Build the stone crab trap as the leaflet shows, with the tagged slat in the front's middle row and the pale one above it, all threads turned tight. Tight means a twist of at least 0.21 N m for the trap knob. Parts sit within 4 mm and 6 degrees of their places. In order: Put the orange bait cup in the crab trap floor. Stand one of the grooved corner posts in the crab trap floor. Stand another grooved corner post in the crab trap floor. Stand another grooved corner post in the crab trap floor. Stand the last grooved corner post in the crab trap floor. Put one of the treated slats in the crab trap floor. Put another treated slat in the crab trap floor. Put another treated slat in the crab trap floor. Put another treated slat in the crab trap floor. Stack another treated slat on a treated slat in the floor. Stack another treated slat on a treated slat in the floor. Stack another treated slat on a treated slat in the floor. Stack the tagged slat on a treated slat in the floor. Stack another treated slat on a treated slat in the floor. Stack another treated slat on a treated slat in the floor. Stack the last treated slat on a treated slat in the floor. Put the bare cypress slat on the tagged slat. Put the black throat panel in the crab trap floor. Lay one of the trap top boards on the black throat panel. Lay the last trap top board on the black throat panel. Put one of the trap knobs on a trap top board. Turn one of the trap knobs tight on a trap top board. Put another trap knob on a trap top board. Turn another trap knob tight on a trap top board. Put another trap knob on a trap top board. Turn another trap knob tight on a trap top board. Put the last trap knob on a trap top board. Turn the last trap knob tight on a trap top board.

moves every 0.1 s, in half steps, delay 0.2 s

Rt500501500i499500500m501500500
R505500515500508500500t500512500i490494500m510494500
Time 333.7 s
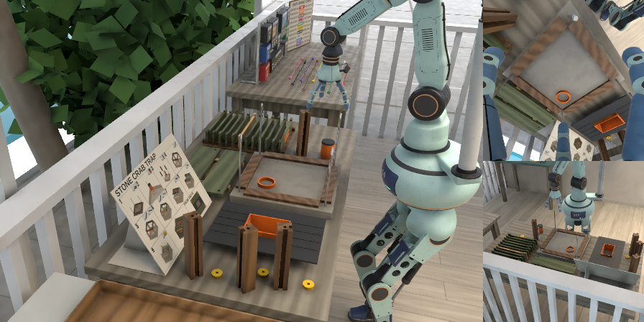C528 R586654666500600500504500400142t500418647i571541647m429541647e645541626

R515498538500520500500
R526508566500530500500t500510499i491495499m509495499
R537528589500538500500t500507499i491495499m509495499
R545548601500542500500t500506500i490495500m510495500
R550562598501542498500t500505500i490494500m510494500
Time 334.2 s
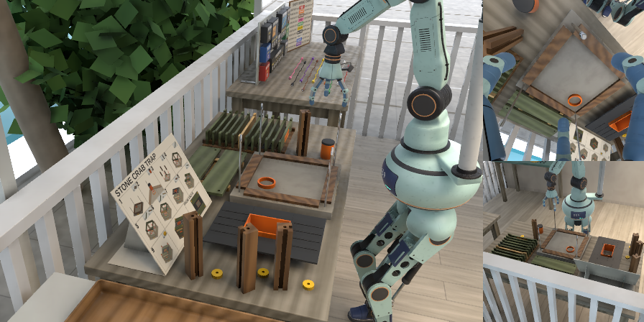C528 R590655676499600500487500401121t500431647i559534647m441534647e644542628

R555574585501542498500t500506500i489494500m511494500
R557586573503542499500t500507500i490494500m510494500
R557592565503542499500t500508500i491495500m509495500
R556596560503542499500t500508500i496497500m504497500
R542596548503538499500t500509500i497498500m503498500
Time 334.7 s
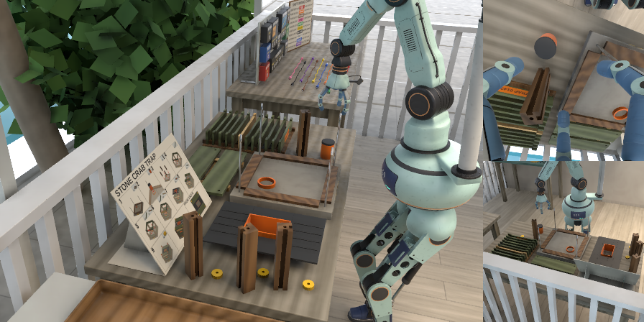C528 R605674700500600499449499414091t500441646i544526647m456526647e635548647

R516588532503528499500t500509500
R485578516503518499500t500502500i493496499m507496499
R456568502t500511499i481489496m519489496
R453560499t500506499i494497499m506496499
R468552499t500501500i506504501m494504501
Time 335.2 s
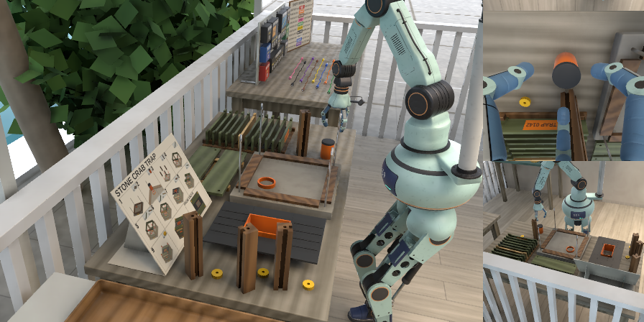C528 R609698709500600499428500431073t500452647i537521646m463521646e628560667

R485536499
R496516500m492505501
hold
hold
R502502501
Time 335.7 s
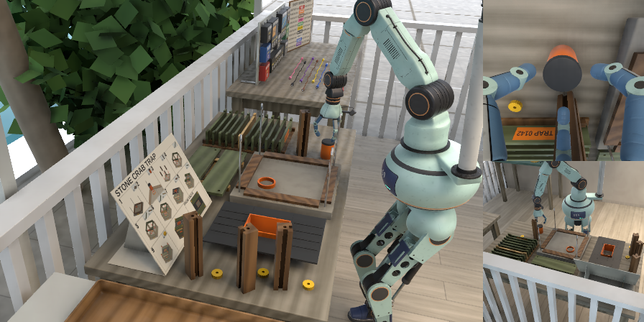C528 R603708709500600500428500431075t500455646i539523647m461523646e620569672

R502514501
R502528501
R501538503
R502540501
R500536500
R500528500
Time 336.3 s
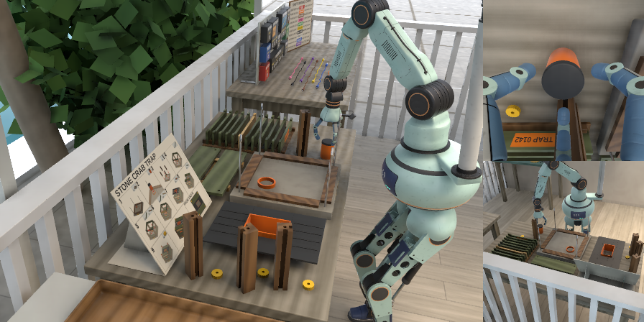C528 R603713710500600500428500431075t500454646i539523647m460523646e618573675

R500516500
hold
hold
Rt500506500i495497500m505497500
Rt500512500i490494500m510494500
Rt500512500i490494500m510494500
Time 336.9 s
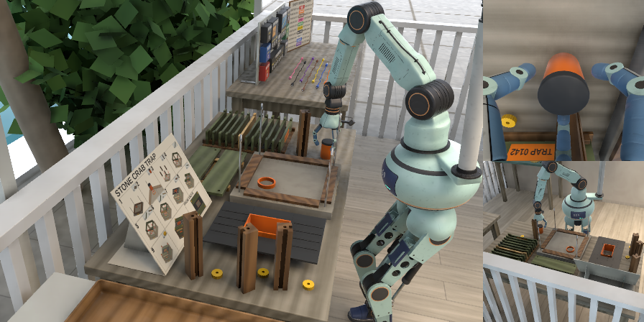C528 R603719710500600500428500430075t500454646i539523647m460523646e616577678

Rt500512500i490494500m510494500
Rt500502500i497498500m503498500
Rt500505499i493496498m507496498
Rt500510496i487492495m513492495
Rt500513495i484491493m516491493
R500498500i485491494m515491494
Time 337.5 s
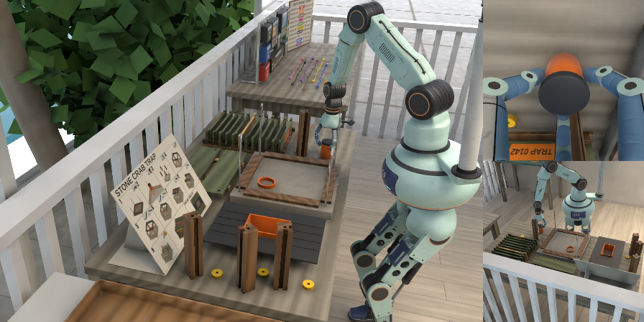C528 R603719710500600500428500430051t500467647i529517647m471517646e616577678

R500484500
R500470500
R500466500
R500468500
R500480500
hold
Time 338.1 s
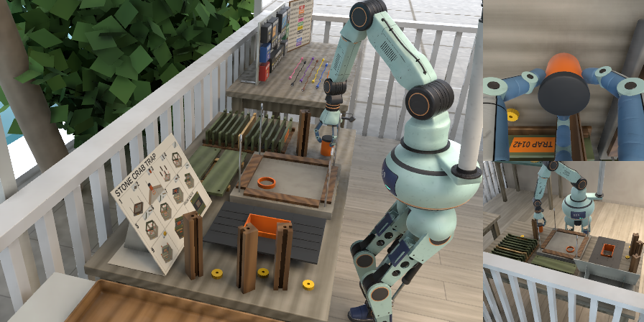C528 R603715710500600500428500430050t500468646i529517646m471517646e618573676

R500498500
hold
R500494500
R500470500500494500500
R500440500500488500500
R500406500500480500500
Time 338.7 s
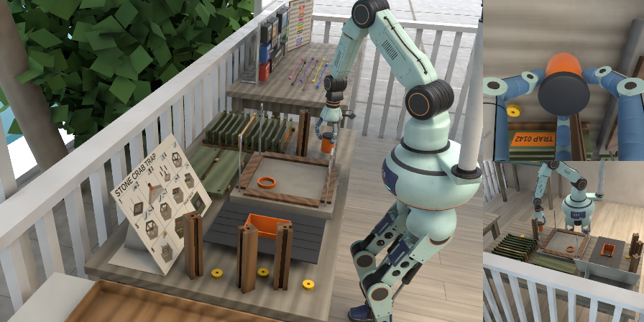C528 R603712709500600500428500430050t500468646i529517646m471517646e619571674

R497382497500474500500
R480380479500470500500
R459392456498466499500
R434428432498466499500
R417464415500466500500
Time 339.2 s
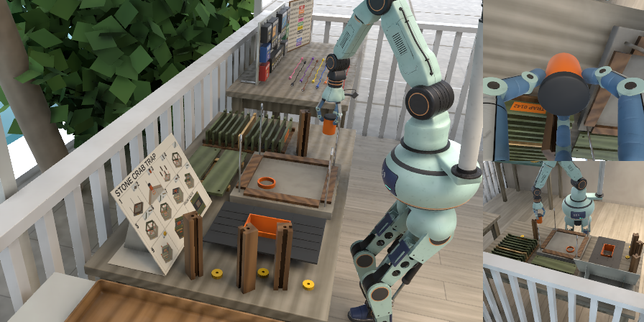C528 R601686708500600501443500418050t500468646i529517646m471517646e628556660

R410488405498470499500
R409496403498472499500
R407500402500472500500
R409500403499472502500
R409502403497472501500
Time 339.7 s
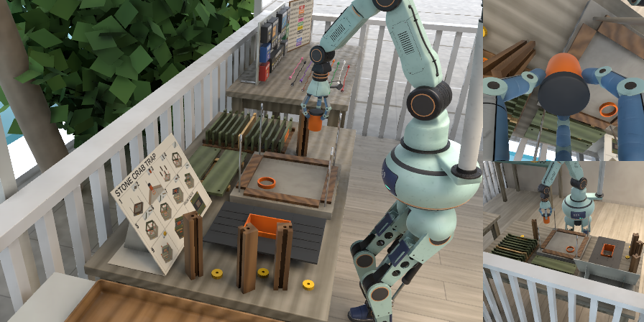C528 R580676685501600501471501404050t500468646i529517646m471517646e625551644

R407502402497472501500
R407502402497474501500
R405502401497472501500
R408504405497472501500
R411512404497470501500
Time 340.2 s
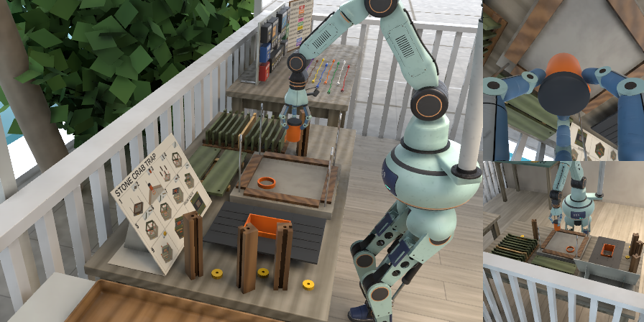C528 R555676658501600501497501400050t500468646i529517646m471517646e614555634

R422542414499468502500
R435576430499466502500
R460596459498470499500
R483600483497474501500
R497580497499486502500
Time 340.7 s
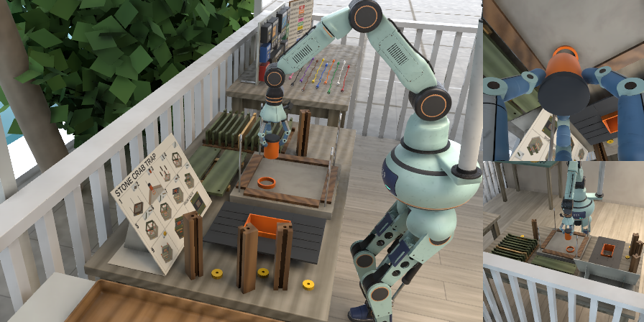C528 R533684634501600501526501403050t500468646i529517646m471517646e599567626

R500558500499496502500
R499530502
R501510503
hold
hold
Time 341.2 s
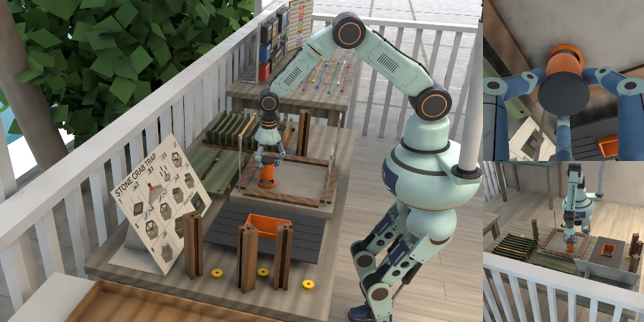C528 R531703632501600500537500407050t500468646i529517646m471517646e589578626

R500500500i485493495m515490495
R501504498
R501508498
R503510497
R503510497
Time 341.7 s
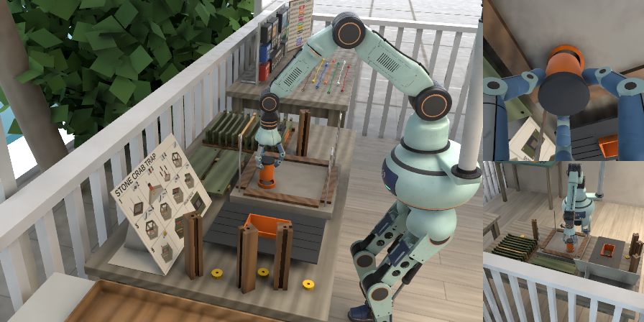C528 R531704632501600500537500407050t500468646i528517646m470517646e589578626

R503510499
R501510498
R500512500
R500512500
R500510500t500511497i486491495m516491494
